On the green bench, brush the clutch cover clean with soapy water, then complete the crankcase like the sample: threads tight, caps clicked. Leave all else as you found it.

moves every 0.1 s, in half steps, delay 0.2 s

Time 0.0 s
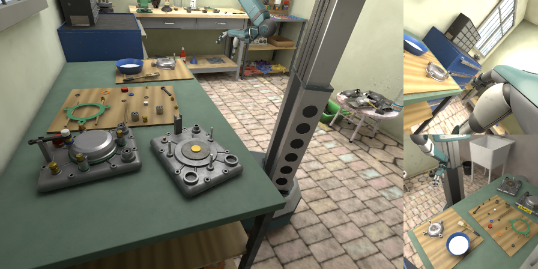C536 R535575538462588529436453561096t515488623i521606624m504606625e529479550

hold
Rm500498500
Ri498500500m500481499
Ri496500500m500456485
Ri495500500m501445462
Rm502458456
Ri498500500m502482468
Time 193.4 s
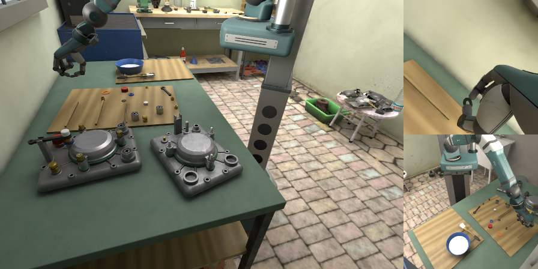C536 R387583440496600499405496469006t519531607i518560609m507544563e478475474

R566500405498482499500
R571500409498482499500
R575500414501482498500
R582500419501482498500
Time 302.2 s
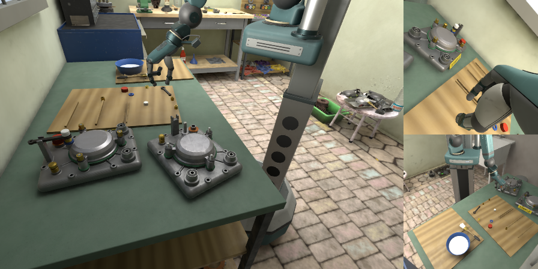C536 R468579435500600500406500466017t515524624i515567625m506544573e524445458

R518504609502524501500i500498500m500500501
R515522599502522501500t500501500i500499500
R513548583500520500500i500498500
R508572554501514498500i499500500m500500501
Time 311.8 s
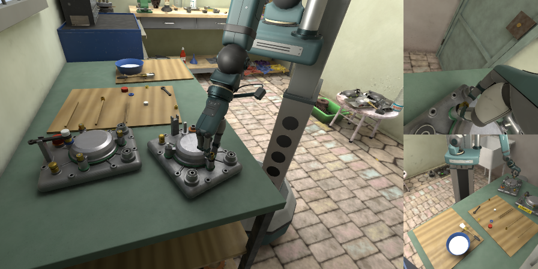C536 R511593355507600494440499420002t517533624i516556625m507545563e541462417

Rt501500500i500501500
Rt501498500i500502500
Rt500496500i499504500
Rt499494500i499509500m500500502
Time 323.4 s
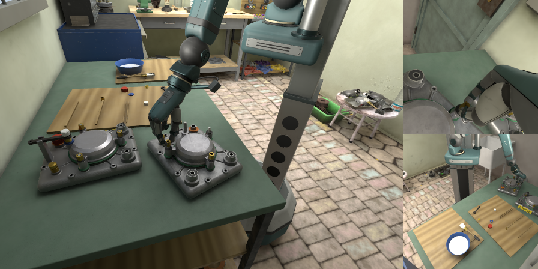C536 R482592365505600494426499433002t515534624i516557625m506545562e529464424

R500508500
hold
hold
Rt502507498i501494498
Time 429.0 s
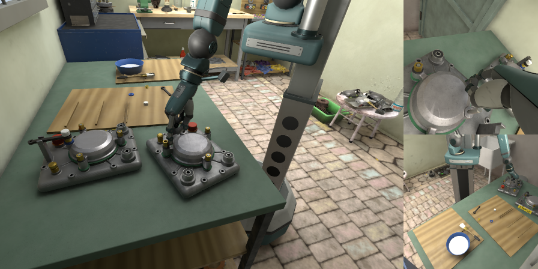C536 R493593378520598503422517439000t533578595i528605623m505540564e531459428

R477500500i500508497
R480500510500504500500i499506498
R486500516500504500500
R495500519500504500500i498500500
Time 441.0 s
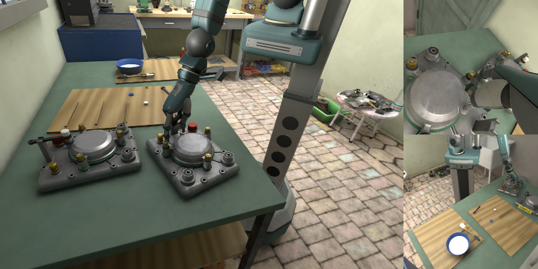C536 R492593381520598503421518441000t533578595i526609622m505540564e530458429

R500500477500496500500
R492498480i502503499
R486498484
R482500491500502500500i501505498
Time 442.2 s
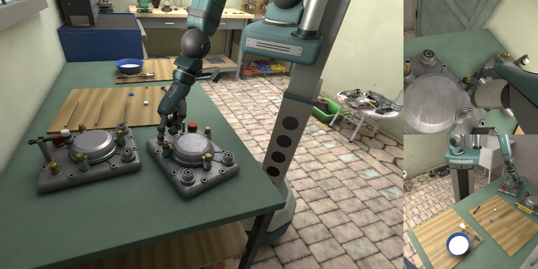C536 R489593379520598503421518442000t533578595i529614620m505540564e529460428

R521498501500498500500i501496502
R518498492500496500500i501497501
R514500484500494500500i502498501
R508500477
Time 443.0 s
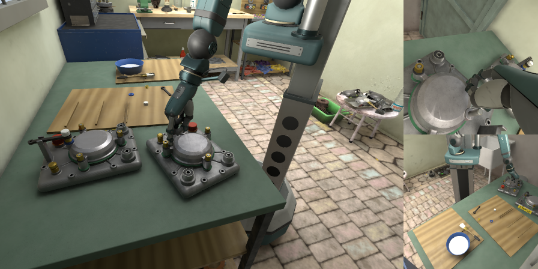C536 R493593377520598504423518439000t533578595i529605623m505540564e531459427

R479500499500504500500i499504498
R482500508i499504498
R486500516500504500500i498503499
R493498521
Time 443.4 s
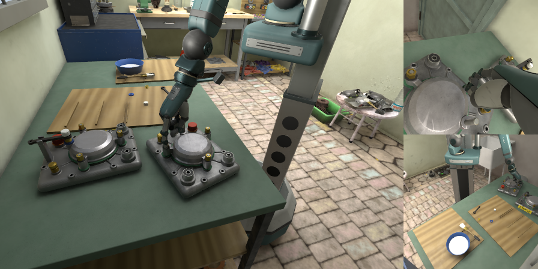C536 R490593375520598503422518440000t533578595i531609621m505540564e530460427

R500500523500504500500i497500501
R508500520i498498501
R515500516
R518500509500498500500i499496501
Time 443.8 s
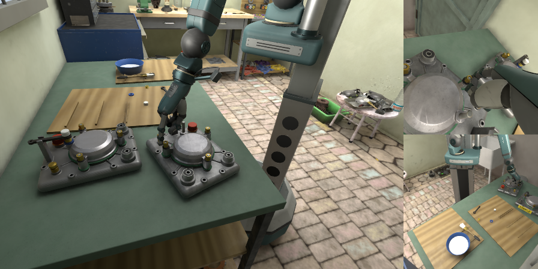C536 R489593379520598503421518442000t533578595i529614620m505540564e529459428

R519500500i500497501
R518500492500496500500i501497501
R516500485500496500500
R507498479500496500500i503500500
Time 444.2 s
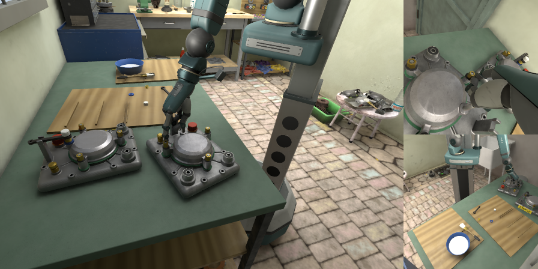C536 R492593381520598503421518441000t533578595i526610621m505540564e530458429

R499498478500496500500i503501499
R492500480i502503499
R485500484
R482500491500502500500i501506498
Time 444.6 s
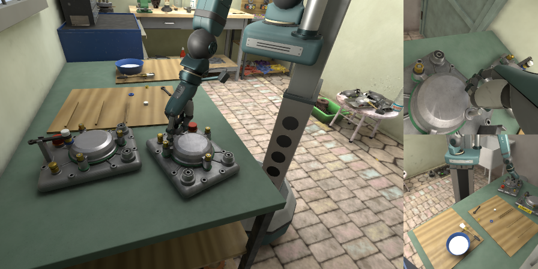C536 R493593377520598504423518439000t533578595i529605623m505540564e531459427

R478500501500504500500i500506498
R481500510i499504498
R486500514499504502500
R493500519500504500500i497500500
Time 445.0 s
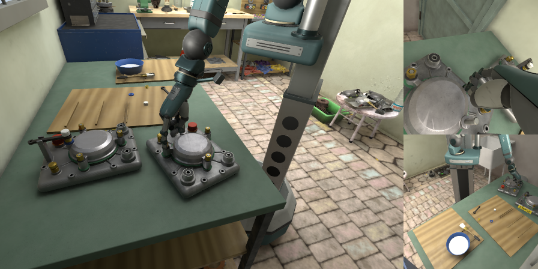C536 R490593376520598503422518440000t533578595i531612621m505540564e530460427

R501498522500504500500
R508498526i499500501
R511500527500502500500i500499501
R508500518500502500500i500497502
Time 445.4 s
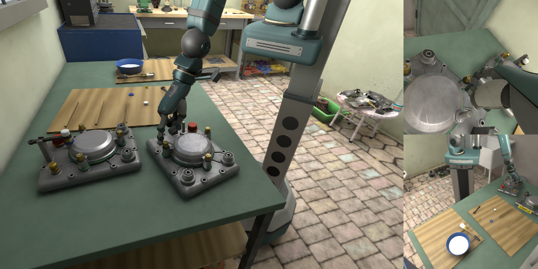C536 R489593379520598503421518442000t533578595i528613620m505540564e529459428

Ri500496501
hold
hold
R508500495500498500500
R517500487500496500500
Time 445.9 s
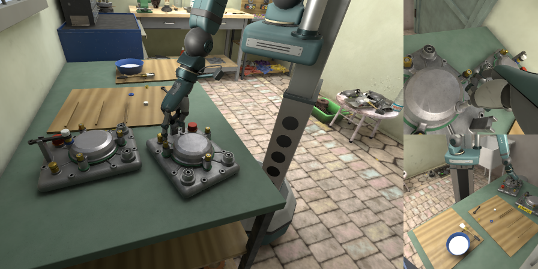C536 R490593382520598502420518443000t533578595i528610621m505540564e529458430

R519500483500494500500
R512500483
R506500479500496500500i503501500
R500500477500496500500
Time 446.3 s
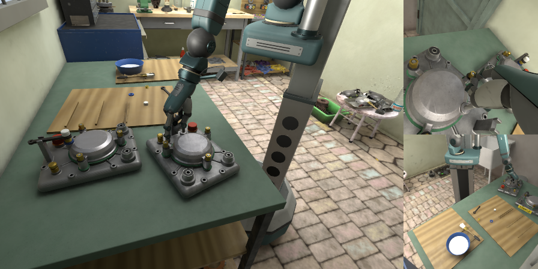C536 R492593381520598503421518441000t533578595i526609622m505540564e530458429

R493498478i503504499
R485498482
R481498489499502502500
R479500499500504500500i500506498
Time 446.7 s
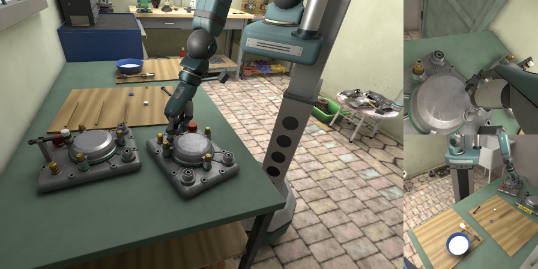C536 R493593377520598504423518439000t533578595i529604623m505540564e531459427

R482500508500504500500i499504498
R488500515500504500500i498503498
R493500519i498500499
R501500520500502500500i499499500
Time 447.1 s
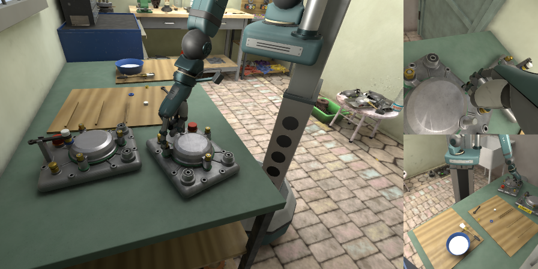C536 R489593376520598503422518440000t533578595i531613621m505540564e529460427

R508500520500502500500i499500500
R514500516
R518500509500498500500
R519500500
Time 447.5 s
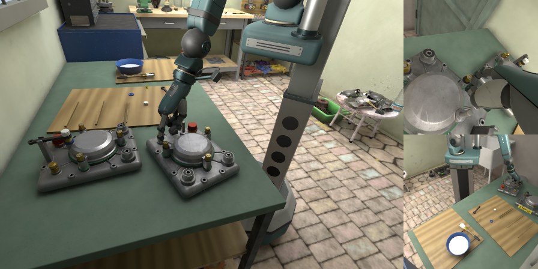C536 R489593380520598503421518442000t533578595i529614619m505540564e529459429

R520500492500496500500i502497502
R516498485500494500500i503497502
R512498479i506495503
R508500473i508493503
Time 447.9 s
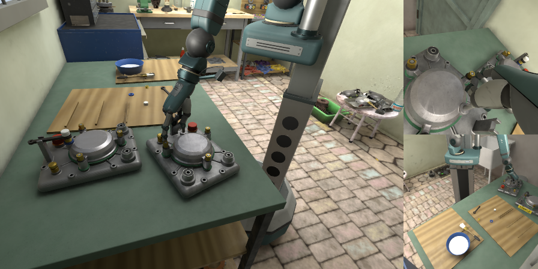C536 R492593381520598503421518441000t533578595i524615619m505540564e530458429

R502502471
R498502470i511495502
R497502473i512497501
R495502479502496501500i512498500
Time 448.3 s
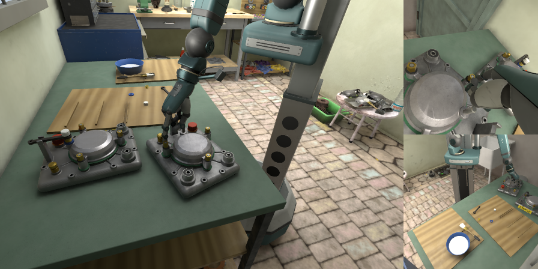C536 R491592379520598502421517441000t533578595i521608622m505540564e530459428

R495502492500498500500i508498500
R497502503500500500500i507499499
R503500510500500500500i505502499
R508500513500500500500i504503498
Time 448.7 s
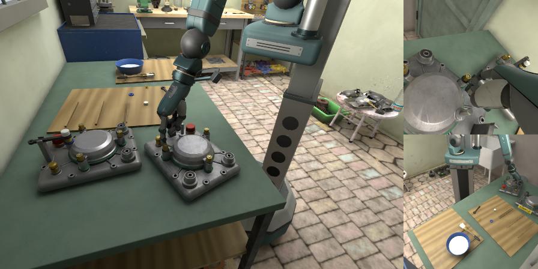C536 R488592377520598502421517441000t533578595i529603624m505540564e529460428

R512500515i501507498
R514500514i496505498
R516500508i494503499
R517498500500498500500
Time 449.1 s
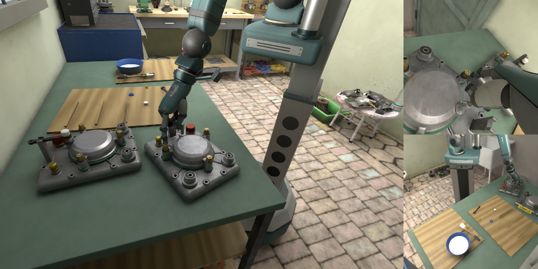C536 R489593380520598502421517442000t533578595i535607622m505540564e529459429

R517498493500496500500
R513500488500496500500
R507500481500496500500
R501500479
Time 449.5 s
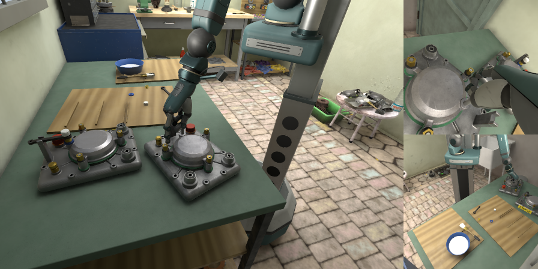C536 R492593380520598502421517441000t533578595i529610621m505540564e530458429

R493500483
R486500486
R480500491
R478500496500502500500i501507498
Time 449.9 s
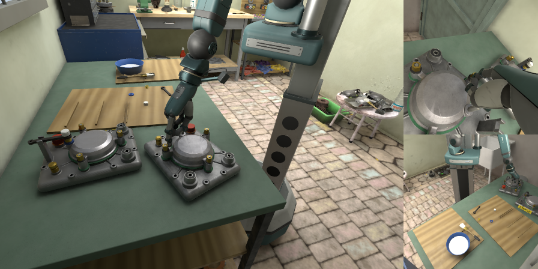C536 R493593377520598503423517439000t533578595i528607622m505540564e531459427

R480502503500504500500i500509498
R480502510501506498500
R486500516i499512497
R493500519500504500500i500512496
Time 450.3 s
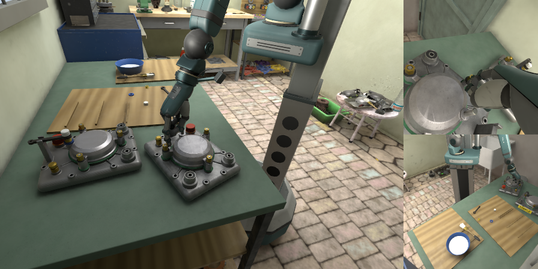C536 R490592376519598503422517440000t533578595i529598625m505540564e530460427

R508500520i500506497
R514500516500500500500i501501499
R516500508500498500500i501499500
R516500502
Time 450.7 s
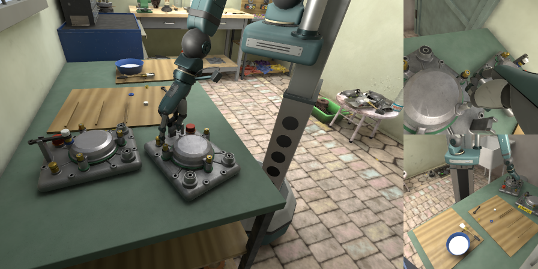C536 R489593380520598502421518442000t533578595i528611621m505540564e529459429

R517500495500496500500i500499501
R513500488500496500500
R506500483500496500500
R500500481
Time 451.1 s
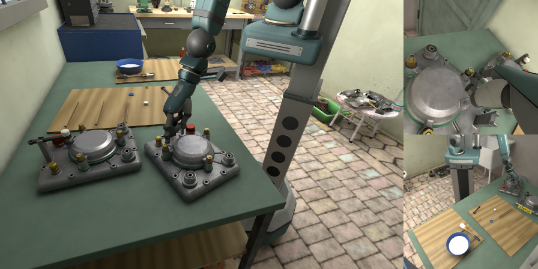C536 R492593380520598503421517441000t533578595i529611621m505540564e530458428

R493498483
R486498486
R480500491i501502499
R478500496500502500500i501504499
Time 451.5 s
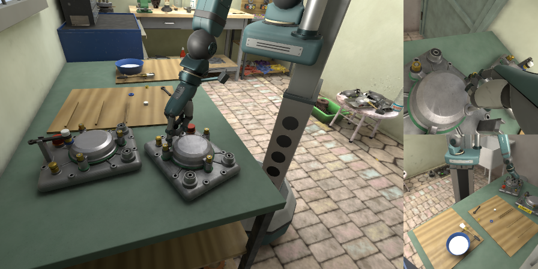C536 R493593377520598503423518439000t533578595i528607623m505540564e531459427

R480500503500504500500i501507497
R482502508500504500500i501511496
R488500515500504500500i501513496
R498500518500504500500i501511496
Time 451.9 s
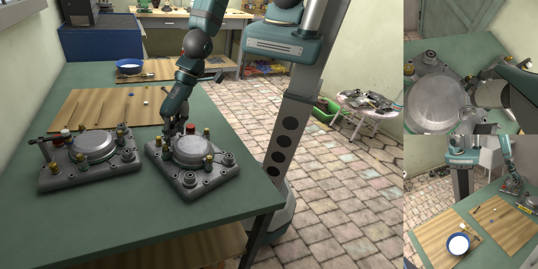C536 R490593376520598503422518440000t533578595i528598625m505540564e530460427

R506500525i500506498
R509500527500502500500i500501500
R508500520i500499501
Ri500497501
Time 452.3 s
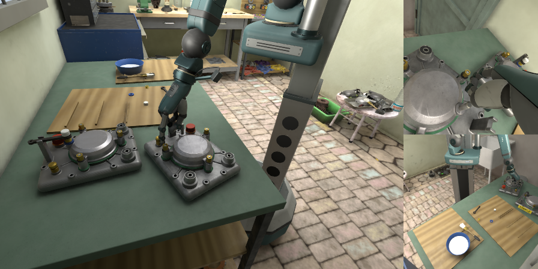C536 R489593380520598503421518442000t533578595i529611620m505540564e529459429

R501500503
hold
hold
R500492500
R500482500
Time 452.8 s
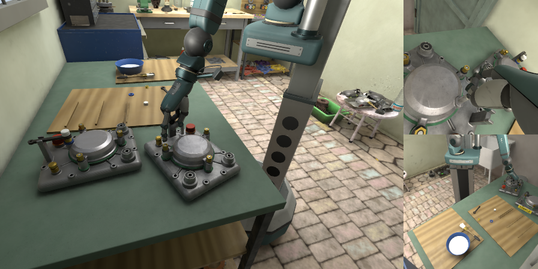C536 R490593382520598503420518442000t533579594i529610621m505540564e529458430

R500472500
R502468501
R500470500
R500478500
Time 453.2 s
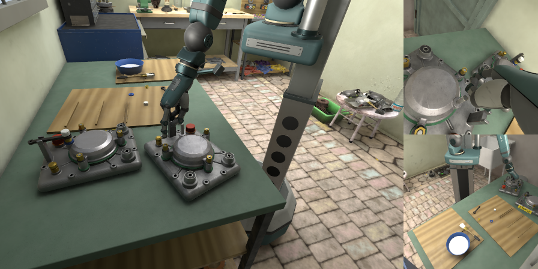C536 R490589382520598503420518442000t533578595i529610621m505540564e530456431

R500486500
hold
hold
hold
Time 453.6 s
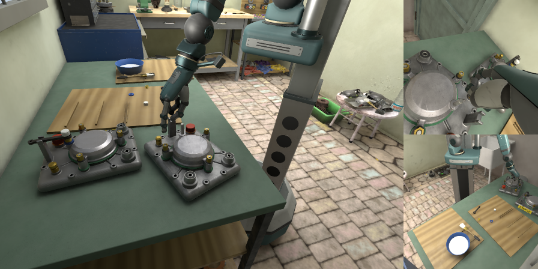C536 R490585382520598503420518442000t533578595i529610621m505540564e532453433

R501504492
R501512485
R501524485500498500500
R499534491
R499534496
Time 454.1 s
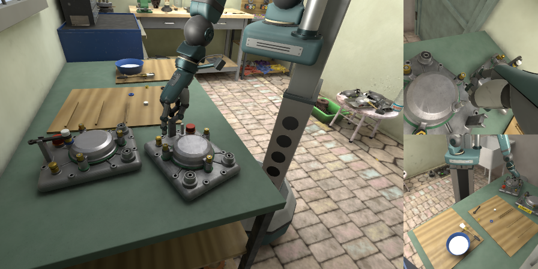C536 R490586380520598503421518442000t533578595i529610621m505540564e532454432

R500528500
hold
R500504500
R500500500
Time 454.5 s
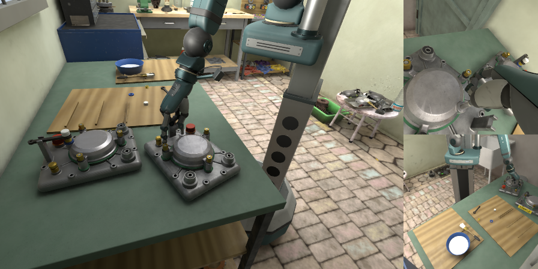C536 R490593380520598503421518441000t533578595i529610621m505540564e530459429

hold
R502500501
R510500495499498502500
R519498488497496501500
R519498483499494502500
R514500484500494500500
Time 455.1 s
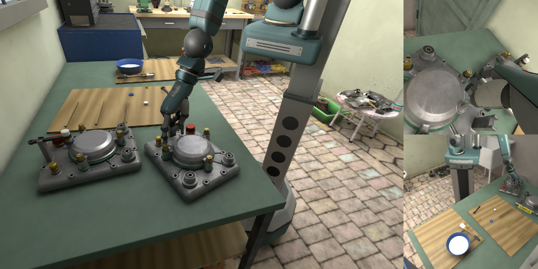C536 R491593379520598502421517441000t533578595i529610621m505540564e530459428

R507500481
R499500478500498500500i501502499
R492500480i501503499
R485500484
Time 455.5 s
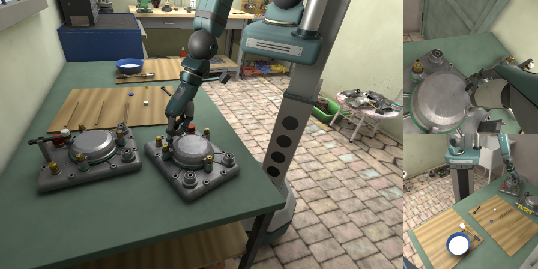C536 R494593376519598503423517438000t533578595i528607622m505540564e531459427

R480500491500502500500i500506498
R477500500500504500500i499506498
R480498510
R486498516500504500500i498501500
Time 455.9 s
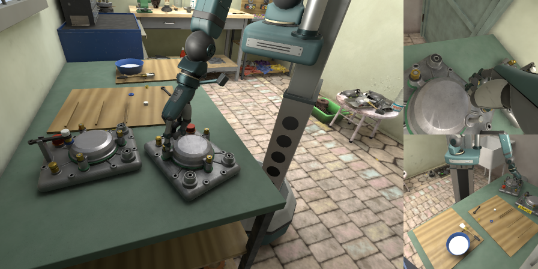C536 R491593373519598503424517438000t533578595i531609622m505540564e531461426

R495500519500504500500
R501500522500504500500
R508500520
R515500516
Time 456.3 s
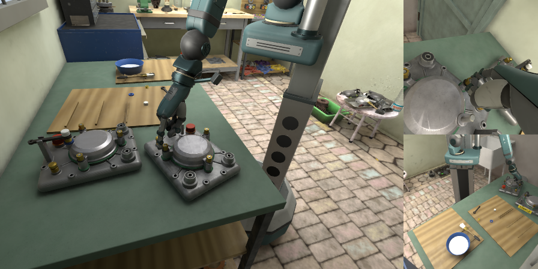C536 R488593375519598503422517440000t533578595i529614620m505540564e529461427

R520500509500498500500i501499500
R519500500i501498501
R518500492500496500500i502497501
R516500485500494500500
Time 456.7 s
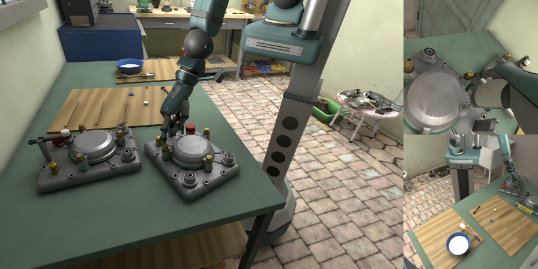C536 R491593378519598502421517440000t533578595i527613621m505540564e530459428

R513500477i503496501
R504500472500496500500i504498500
R494500476i503501499
R487500483i503503499
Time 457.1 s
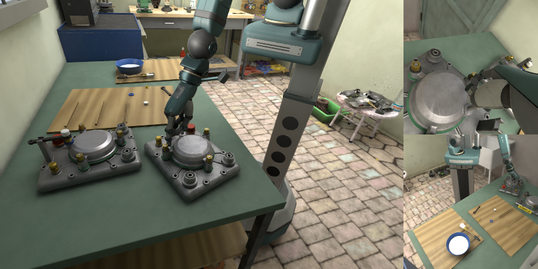C536 R493593377519598502423517439000t533578595i527607622m505540564e531459427

R483498489
R478498496500502500500i500505498
R478500507500504500500i500506498
R482500515500506500500
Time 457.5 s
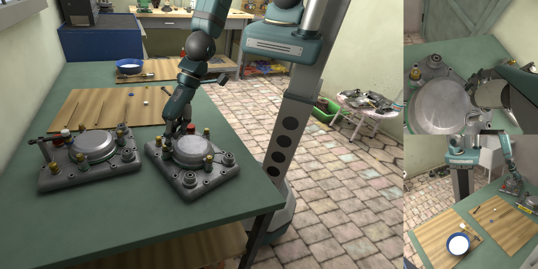C536 R492593373519598503423517438000t533578595i531605623m505540564e531461426

R489500524i499503499
R498498525500504500500i498501500
R507500522i497500500
R515500518i496498501
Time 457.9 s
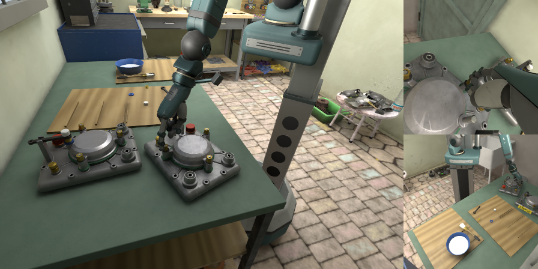C536 R489593374519598503422517440000t533578595i533613619m505540564e529461427

R521500514500500500500i496497502
R522500504500498500500i498495502
R521500495500496500500i500494502
R516500485500494500500i501493503
